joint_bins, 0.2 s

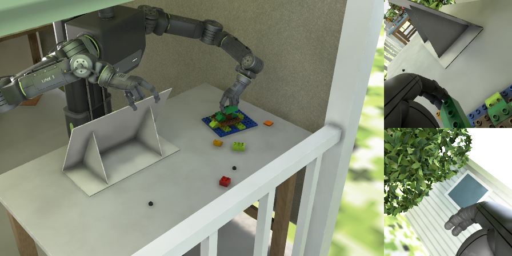R joints 127 98 -103 128 79 -48 23, 469 -342 414, 48 13 -87, 84 22 50, 69, tips 13 -1 104, 20 80 105, 5 80 105, -8 34 55, -18 33 50. L joints 61 53 -71 85 111 -81 -89, 471 228 112, 0 -1 -100, 40 92 -1, 57, tips 13 -5 104, 20 -75 105, 6 -75 105, -9 -36 47, -18 -35 43. Torso joints 762. Base. Camera 1177 -1262 1077, -43 72 -55, 86 51 0

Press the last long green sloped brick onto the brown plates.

128 128 127 128 128 129 128 218 128 128 128 128 128 128 128 128 128 128 128 128 128 128 128 139 124 99 115 138 136 104 136 128 128 128 128 128 128 128 128 128 128 128 128 128 128 128 129 128 128 128
